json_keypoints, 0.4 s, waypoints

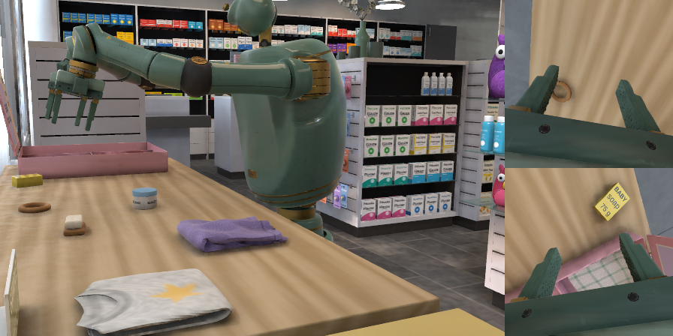R 693 -138 186, 27 9 -96, 94 -23 25, 70. L 687 63 186, 25 -6 -97, -97 2 -25, 70. Base. Camera 800 1402 267, -41 -90 -15, -91 42 1
{"right": {"points": [659.9, -149.5, 300.9, 650.1, -128.1, 174.9, 735.0, -148.6, 197.0]}, "left": {"points": [657.5, 70.6, 302.4, 643.6, 64.0, 175.2, 730.5, 62.5, 197.4]}, "base": [0.0, 0.0, 0.000]}

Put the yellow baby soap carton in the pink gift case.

{"right": {"points": [665.0, -161.3, 276.4, 672.8, -115.9, 156.8, 741.2, -171.9, 173.9]}, "left": {"points": [657.5, 70.6, 302.4, 643.5, 64.0, 175.3, 730.4, 62.5, 197.4]}}
